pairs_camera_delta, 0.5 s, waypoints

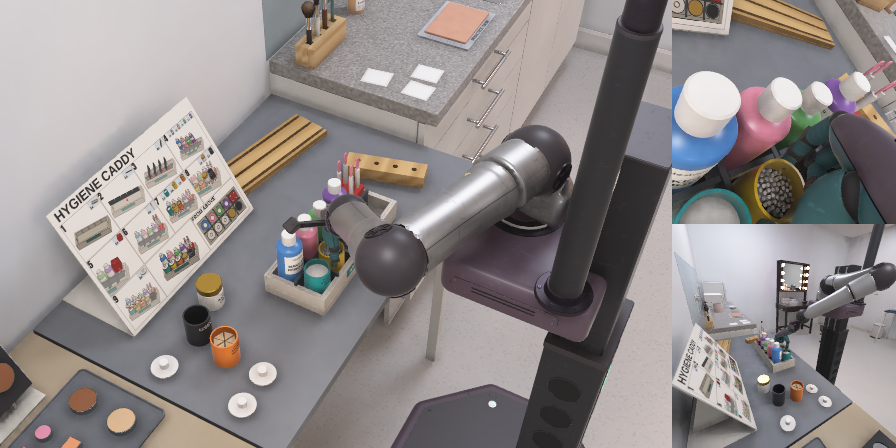R -8 52 1743, 1 70 71, -15 -70 70, 31, tips 15 15 124, 16 77 125, 7 44 63, -10 42 56, -22 41 51. Base. Camera 1357, 0 -71 -71

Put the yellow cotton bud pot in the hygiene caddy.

position x=+0 y=-3 z=-4 grip=+3 thumb thumb_x=+0 thumb_y=-3 thumb_z=+0 index index_x=+0 index_y=+2 index_z=+0 middle middle_x=+0 middle_y=+0 middle_z=+0 ring ring_x=+0 ring_y=+0 ring_z=+0 little little_x=+0 little_y=+0 little_z=+0 | base forward=+0 left=+0 turn_left=+0.0
